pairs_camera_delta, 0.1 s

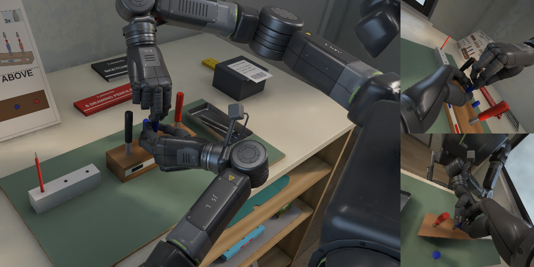R -92 -43 785, -12 79 60, 41 59 -70, 1, tips 16 38 124, 24 55 126, 5 53 125, -10 43 56, -22 42 51. L -95 -11 804, -49 -40 77, 87 -22 45, 8, tips 14 -35 124, 24 -57 125, 6 -59 125, -10 -43 56, -22 -42 51. Base. Camera 1376, 12 -79 -60

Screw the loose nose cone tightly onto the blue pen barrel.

R: position x=+0 y=+1 z=+1 rotation rx=-1.3 ry=+8.0 rz=+6.0 grip=-1 thumb thumb_x=+0 thumb_y=+10 thumb_z=-3 index index_x=-2 index_y=-6 index_z=-2 middle middle_x=+1 middle_y=-3 middle_z=-1 ring ring_x=+0 ring_y=+0 ring_z=+0 little little_x=+0 little_y=+0 little_z=+0 | L: position x=+0 y=+0 z=+0 rotation rx=+0.0 ry=+0.0 rz=+0.0 grip=-8 thumb thumb_x=+1 thumb_y=-18 thumb_z=-6 index index_x=-2 index_y=+9 index_z=-4 middle middle_x=+0 middle_y=+8 middle_z=-4 ring ring_x=+0 ring_y=+0 ring_z=+0 little little_x=+1 little_y=+1 little_z=+0 | base forward=+0 left=+0 turn_left=+0.0
